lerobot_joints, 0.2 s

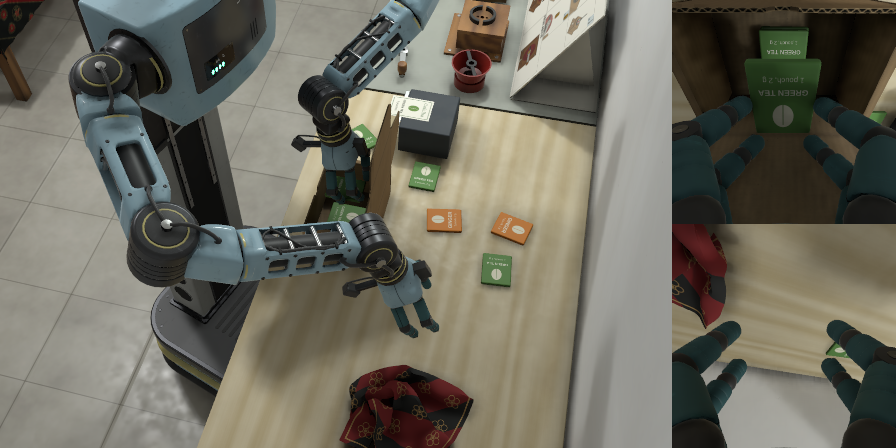R joints 79 39 -100 87 76 -52 -74, 570 -127 130, 29 23 -93, -62 79 0, 68, tips 19 -42 131, 19 42 131, -19 42 131, -19 -42 131. L joints 91 19 -117 124 63 -75 39, 331 42 126, 22 7 -97, -31 95 0, 48, tips 18 31 131, 19 -33 131, -19 -25 130, -19 26 130. Torso joints 767. Base. Camera 866 -760 1311, -35 48 -80, 84 55 -4
{"right_j1.pos": 79.0, "right_j2.pos": 38.6, "right_j3.pos": -99.5, "right_j4.pos": 87.4, "right_j5.pos": 75.8, "right_j6.pos": -51.8, "right_j7.pos": -74.5, "right_grip.pos": 61, "right_thumb_x.pos": 18.6, "right_thumb_y.pos": -41.9, "right_thumb_z.pos": 131.0, "right_index_x.pos": 18.6, "right_index_y.pos": 42.1, "right_index_z.pos": 131.4, "right_middle_x.pos": -18.6, "right_middle_y.pos": 41.8, "right_middle_z.pos": 131.2, "right_ring_x.pos": -18.6, "right_ring_y.pos": -41.9, "right_ring_z.pos": 131.0, "left_j1.pos": 90.6, "left_j2.pos": 18.9, "left_j3.pos": -117.2, "left_j4.pos": 123.6, "left_j5.pos": 63.5, "left_j6.pos": -75.3, "left_j7.pos": 39.1, "left_grip.pos": 43, "left_thumb_x.pos": 18.2, "left_thumb_y.pos": 31.2, "left_thumb_z.pos": 131.3, "left_index_x.pos": 18.6, "left_index_y.pos": -33.1, "left_index_z.pos": 131.4, "left_middle_x.pos": -18.6, "left_middle_y.pos": -25.3, "left_middle_z.pos": 130.4, "left_ring_x.pos": -18.6, "left_ring_y.pos": 25.6, "left_ring_z.pos": 130.4, "t1.pos": 767.3, "forward.pos": 0.0, "left.pos": 0.0, "turn_left.pos": 0.0}

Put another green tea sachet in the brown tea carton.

{"right_j1.pos": 79.0, "right_j2.pos": 38.5, "right_j3.pos": -99.5, "right_j4.pos": 87.3, "right_j5.pos": 75.8, "right_j6.pos": -51.8, "right_j7.pos": -74.5, "right_grip.pos": 61, "right_thumb_x.pos": 18.6, "right_thumb_y.pos": -41.9, "right_thumb_z.pos": 131.0, "right_index_x.pos": 18.6, "right_index_y.pos": 42.7, "right_index_z.pos": 131.3, "right_middle_x.pos": -18.6, "right_middle_y.pos": 41.4, "right_middle_z.pos": 131.4, "right_ring_x.pos": -18.6, "right_ring_y.pos": -41.3, "right_ring_z.pos": 131.5, "left_j1.pos": 90.5, "left_j2.pos": 18.9, "left_j3.pos": -117.3, "left_j4.pos": 123.5, "left_j5.pos": 63.3, "left_j6.pos": -75.2, "left_j7.pos": 39.1, "left_grip.pos": 30, "left_thumb_x.pos": 18.2, "left_thumb_y.pos": 29.1, "left_thumb_z.pos": 131.1, "left_index_x.pos": 18.6, "left_index_y.pos": -28.3, "left_index_z.pos": 130.3, "left_middle_x.pos": -18.6, "left_middle_y.pos": -23.7, "left_middle_z.pos": 130.6, "left_ring_x.pos": -18.6, "left_ring_y.pos": 23.9, "left_ring_z.pos": 130.4, "t1.pos": 767.3, "forward.pos": 0.0, "left.pos": 0.0, "turn_left.pos": 0.0}
